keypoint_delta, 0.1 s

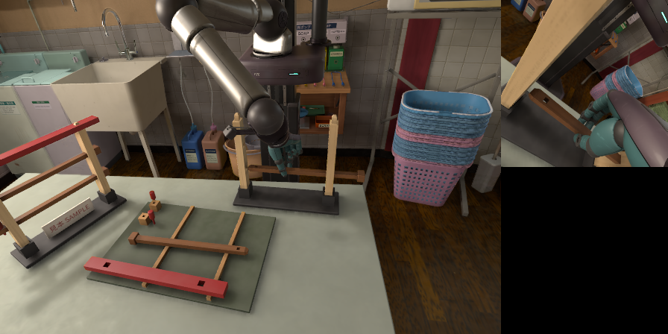R 55 476 698, 16 99 -4, 23 0 97, 11, tips 15 34 125, 21 60 127, 4 60 126, -10 40 66, -21 39 60. Base. Camera 590, -4 55 83, 100 8 0

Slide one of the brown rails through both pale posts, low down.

R489500503502499511497499489t501514496i500496499m501490495r500500500l500500500 B500500500
